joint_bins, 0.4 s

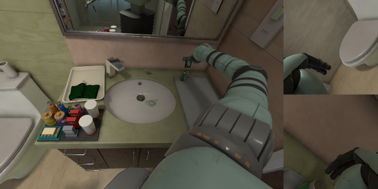R joints -9 83 2 61 84 -51 45, 327 -788 110, 0 0 -100, 58 -82 0, 33, tips 13 17 105, 18 62 105, 3 62 105. L joints 119 77 -147 135 -164 69 -67, 399 327 138, 0 0 -100, -87 -50 0, 81, tips 13 10 103, 18 -89 104, 3 -90 105. Torso joints 275. Base. Head -46 45. Camera 95 -60 601, 42 -51 -75, -72 -69 7

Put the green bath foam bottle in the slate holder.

135 122 123 123 122 131 125 103 128 128 128 128 128 128 128 128 128 128 128 128 128 128 128 128 255 128 128 128 128 128 128 128 128 128 128 128 128 128 128 128
